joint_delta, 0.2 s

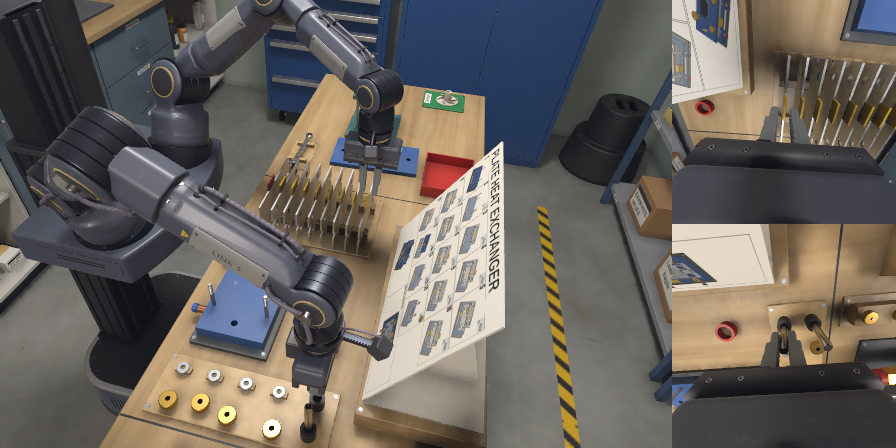R joints 20 46 5 63 -25 67 -7, 577 -394 81, 0 0 -100, 0 -100 0, 11. L joints -14 52 14 66 -31 74 -55, 569 43 138, 0 0 -100, -100 0 0, 16. Torso joints 481. Base. Camera 668 -753 756, -15 72 -67, 97 24 4

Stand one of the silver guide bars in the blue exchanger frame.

R494486501494503521498489 L500500500501500500500500 B500500500
